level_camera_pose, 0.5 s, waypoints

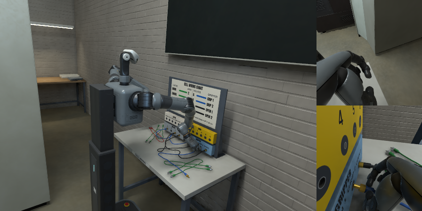R 366 773 1451, 43 87 26, 40 9 -91, 0, tips 17 33 108, 25 55 109, 6 45 63, -14 43 56. L -195 583 1831, -7 87 50, 81 -24 53, 8, tips 17 -29 107, 25 -64 108, 6 -43 74, -13 -40 67. Base. Camera 807, 2 27 96, 100 -6 0
R591693613543587526540509409000t500500500i500500500m500500500r500500500 L451646708493587550581476553008t500500500i500500500m500500500r500500500 B500500500

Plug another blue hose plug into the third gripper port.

R593691614549582531530517406000t503514494i499486490m500500501r500500501 L451646708493587550581476553009r500500501 B500500499
